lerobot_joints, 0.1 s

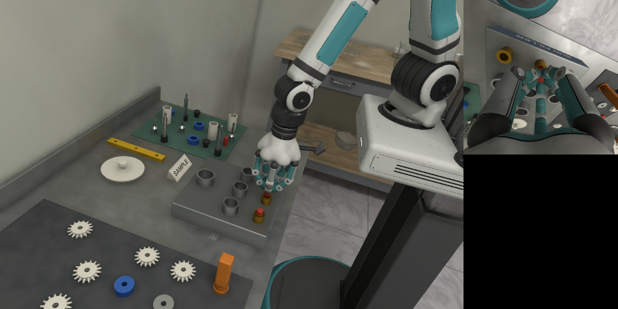R joints -35 20 137 3 22 -22, 351 208 109, 0 2 -100, 59 81 1, 10, tips 0 -13 146, 12 -4 147, 8 10 147, -8 11 146, -13 -4 146. Torso joints 734. Base. Camera 329 923 638, 15 -82 -54, -95 -27 15
{"j1.pos": -34.8, "j2.pos": 20.5, "j3.pos": 136.5, "j4.pos": 2.6, "j5.pos": 22.5, "j6.pos": -21.8, "grip.pos": 6, "thumb_x.pos": 0.0, "thumb_y.pos": -12.9, "thumb_z.pos": 146.4, "index_x.pos": 12.2, "index_y.pos": -3.9, "index_z.pos": 146.9, "middle_x.pos": 7.5, "middle_y.pos": 10.2, "middle_z.pos": 147.2, "ring_x.pos": -7.9, "ring_y.pos": 10.6, "ring_z.pos": 146.2, "little_x.pos": -12.7, "little_y.pos": -4.0, "little_z.pos": 146.0, "t1.pos": 734.4, "forward.pos": 0.0, "left.pos": 0.0, "turn_left.pos": 0.0}

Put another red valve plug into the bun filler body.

{"j1.pos": -34.6, "j2.pos": 21.5, "j3.pos": 136.5, "j4.pos": 3.3, "j5.pos": 21.4, "j6.pos": -22.5, "grip.pos": 0, "thumb_x.pos": 0.0, "thumb_y.pos": -3.8, "thumb_z.pos": 141.3, "index_x.pos": -0.8, "index_y.pos": 1.0, "index_z.pos": 139.0, "middle_x.pos": -1.3, "middle_y.pos": -2.8, "middle_z.pos": 138.3, "ring_x.pos": 0.4, "ring_y.pos": 0.3, "ring_z.pos": 139.4, "little_x.pos": -1.3, "little_y.pos": 0.0, "little_z.pos": 139.0, "t1.pos": 734.4, "forward.pos": 0.0, "left.pos": 0.0, "turn_left.pos": 0.0}
